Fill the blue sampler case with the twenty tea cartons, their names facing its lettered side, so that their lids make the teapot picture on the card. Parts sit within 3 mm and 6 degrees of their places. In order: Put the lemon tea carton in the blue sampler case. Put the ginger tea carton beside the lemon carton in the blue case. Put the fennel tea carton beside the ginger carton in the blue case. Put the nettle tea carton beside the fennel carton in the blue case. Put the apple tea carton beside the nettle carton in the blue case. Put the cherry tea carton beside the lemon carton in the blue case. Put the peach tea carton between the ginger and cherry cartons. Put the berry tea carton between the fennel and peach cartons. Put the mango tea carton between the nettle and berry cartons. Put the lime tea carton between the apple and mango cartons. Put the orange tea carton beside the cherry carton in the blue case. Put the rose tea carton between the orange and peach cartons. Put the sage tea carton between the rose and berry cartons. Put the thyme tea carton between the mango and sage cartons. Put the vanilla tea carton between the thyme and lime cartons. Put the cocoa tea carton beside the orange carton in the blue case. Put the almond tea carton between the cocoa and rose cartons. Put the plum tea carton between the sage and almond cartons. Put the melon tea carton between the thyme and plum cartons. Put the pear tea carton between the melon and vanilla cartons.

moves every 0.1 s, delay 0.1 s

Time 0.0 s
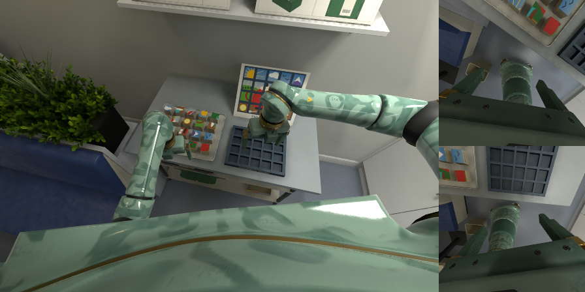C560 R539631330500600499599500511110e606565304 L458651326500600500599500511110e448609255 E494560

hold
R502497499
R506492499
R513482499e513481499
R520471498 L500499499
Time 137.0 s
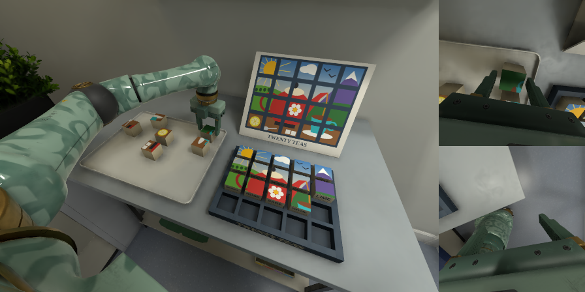C545 R595595246500600499587500451110e630544184 L492603376500600500590500456062e432550335 E530545

L500499499500499500500
hold
hold
hold
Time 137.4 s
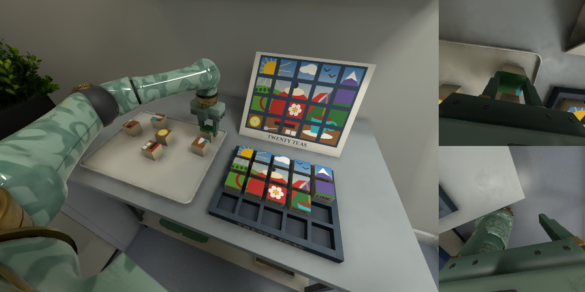C545 R595595246500600499587500451110e630544184 L492604376500600500590500456044e432550335 E530545

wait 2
L499492500
L500483500500501500500
L502474498
L505468494500503500500
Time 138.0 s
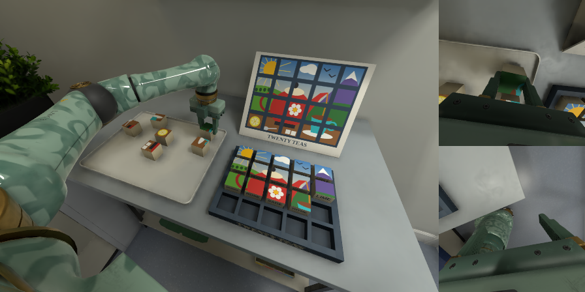C545 R595595246500600499587500451110e630544184 L492599376500600500590500456044e432547335 E530545

L514469485500508500500
L524474474499513500500
L533484465499519500500
L540493460500522500500
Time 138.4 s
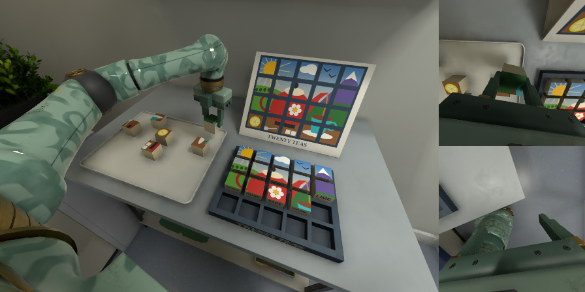C545 R595595246500600499587500451110e630544184 L500587368500600500582500443044e436541336 E530545

L542498458500523500500
L542499457500524500500
L542500456499524500500
L542500456499524500500
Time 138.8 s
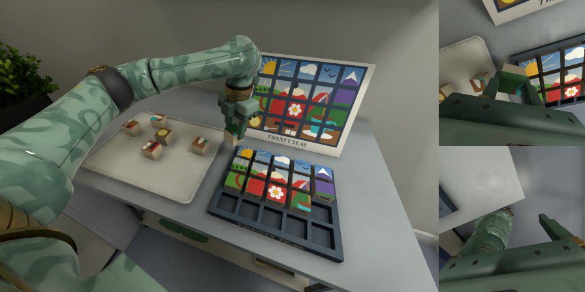C545 R595595246500600499587500451110e630544184 L516586351500600501560501420044e446541337 E530545

L542499457500524499500e540506496
L542499457500523499500e542507493
L541500457500523500500e544505490
L541500457500523500500
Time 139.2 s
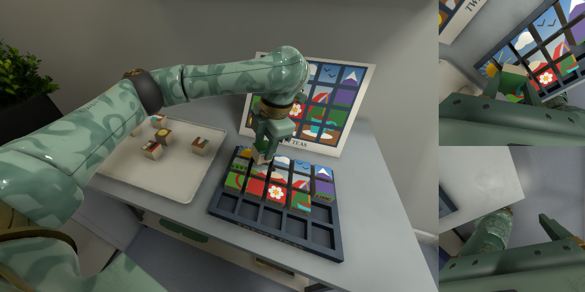C545 R595595246500600499587500451110e630544184 L538586330499600500523500403044e469543334 E530545

L542499457499524499500
L542499457499523499500
L540500458500522499500e544506476
L537500462500521499500e540508474
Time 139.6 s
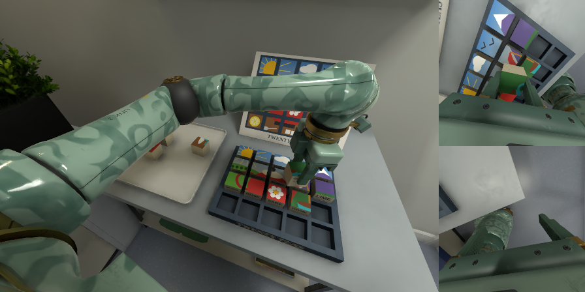C545 R595595246500600499587500451110e630544184 L556586311499600500487500401044e490544326 E530545

L528502471500516499500
L518505481500510499500
L509507491500505499500
L503507497
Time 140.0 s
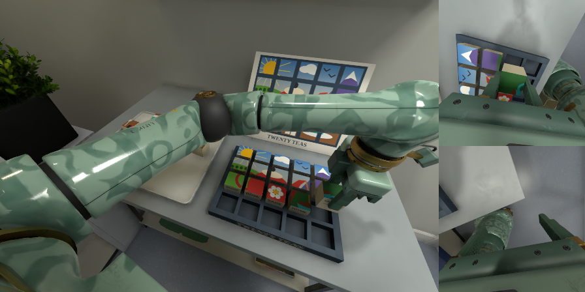C545 R595595246500600499587500451110e630544184 L567588300499600500466499406044e499547318 E530545

L500505500
L499503500
L499501500
hold
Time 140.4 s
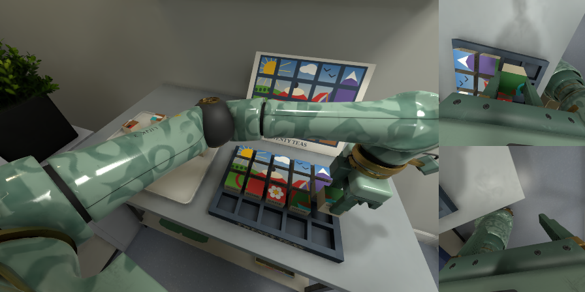C545 R595595246500600499587500451110e630544184 L568590300500600500466500406044e499549318 E530545

hold
L500506500
L501513499
L501517499
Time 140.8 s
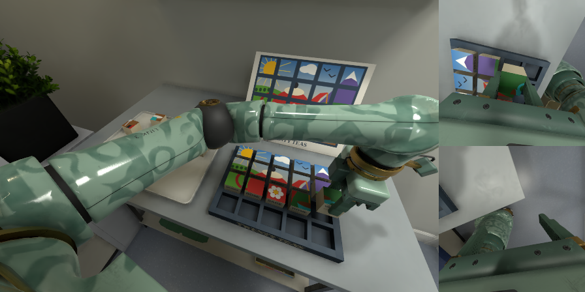C545 R595595246500600499587500451110e630544184 L568593300500600500466499406044e499551318 E530545

L500517499
L499515499
L499512500501499500500
L499511500
